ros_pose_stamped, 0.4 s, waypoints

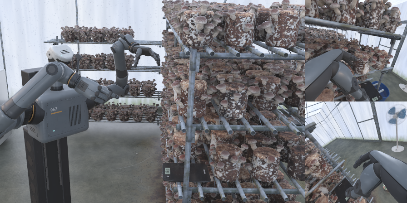R 525 -26 1285, 14 85 -51, 97 -23 -11, 41, tips 17 5 124, 27 82 125, 6 44 75, -13 40 67. L 302 386 1333, 61 -47 -64, -74 -63 -25, 96, tips 17 13 122, 29 -106 123, 6 -107 125, -18 -107 121. Camera 1543 -809 1664, -67 68 -30, 71 71 2
right_pose: {position: {x: 0.5250, y: -0.0263, z: 1.2847}, orientation: {x: -0.699, y: -0.517, z: -0.355, w: 0.344}}
right_gripper: {position: 0.0413}
right_thumb: {thumb_x: 0.0170, thumb_y: 0.0050, thumb_z: 0.1240}
right_index: {index_x: 0.0267, index_y: 0.0817, index_z: 0.1254}
right_middle: {middle_x: 0.0056, middle_y: 0.0438, middle_z: 0.0753}
right_ring: {ring_x: -0.0131, ring_y: 0.0400, ring_z: 0.0669}
left_pose: {position: {x: 0.3024, y: 0.3856, z: 1.3334}, orientation: {x: 0.798, y: -0.427, z: 0.419, w: 0.070}}
left_gripper: {position: 0.0960}
left_thumb: {thumb_x: 0.0168, thumb_y: 0.0126, thumb_z: 0.1220}
left_index: {index_x: 0.0291, index_y: -0.1060, index_z: 0.1235}
left_middle: {middle_x: 0.0056, middle_y: -0.1069, middle_z: 0.1246}
left_ring: {ring_x: -0.0180, ring_y: -0.1070, ring_z: 0.1210}

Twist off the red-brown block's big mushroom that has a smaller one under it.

right_pose: {position: {x: 0.5580, y: 0.0408, z: 1.2932}, orientation: {x: -0.712, y: -0.430, z: -0.369, w: 0.415}}
right_gripper: {position: 0.0248}
right_thumb: {thumb_x: 0.0170, thumb_y: 0.0181, thumb_z: 0.1241}
right_index: {index_x: 0.0264, index_y: 0.0732, index_z: 0.1253}
right_middle: {middle_x: 0.0056, middle_y: 0.0438, middle_z: 0.0752}
right_ring: {ring_x: -0.0130, ring_y: 0.0400, ring_z: 0.0667}
left_pose: {position: {x: 0.3751, y: 0.3300, z: 1.3485}, orientation: {x: 0.770, y: -0.534, z: 0.349, w: 0.002}}
